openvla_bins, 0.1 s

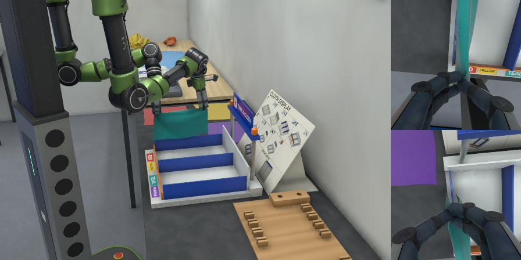R 33 -99 1640, 19 89 41, 17 38 -91, 0, tips 0 -13 143, 12 -1 142, -12 -2 145. L -161 -82 1610, 2 91 42, 16 42 -89, 0, tips 0 11 145, 12 -1 147, -12 0 146. Base. Camera 795, -2 -91 -41

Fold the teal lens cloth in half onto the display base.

128 128 128 128 128 128 0 128 128 128 128 128 128 128 128 128 128 128 128 128 128 128 0 128 128 128 128 128 128 128 128 128 119 109 128
